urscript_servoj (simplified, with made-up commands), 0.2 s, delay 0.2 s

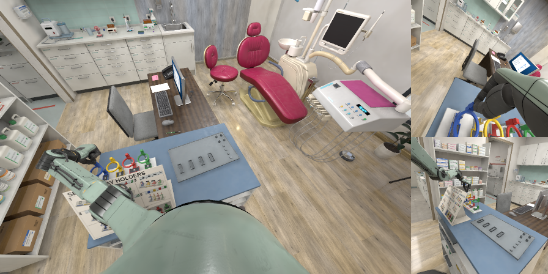R joints -63 49 47 -33 -74 60, 511 645 174, 4 3 -100, 99 12 4, 0, tips 19 48 148, 23 63 150, 8 53 79, -13 51 70. Torso joints 769. Base. Camera 106 1 895, 64 2 -77, 3 -100 0
servoj([-1.1071, 0.8598, 0.8188, -0.5717, -1.2844, 1.0431])
rq_move(255)
set_thumb([0.019, 0.048, 0.148])
set_index([0.023, 0.063, 0.150])
set_middle([0.008, 0.053, 0.079])
set_ring([-0.013, 0.051, 0.070])
set_torso([0.769])
set_base([0.000, 0.000, 0.0000])

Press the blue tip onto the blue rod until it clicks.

servoj([-1.1066, 0.8643, 0.8068, -0.5706, -1.2818, 1.0439])
rq_move(252)
set_thumb([0.019, 0.035, 0.150])
set_index([0.021, 0.076, 0.152])
set_middle([0.008, 0.053, 0.082])
set_ring([-0.013, 0.050, 0.073])
set_base([0.000, 0.000, 0.0003])
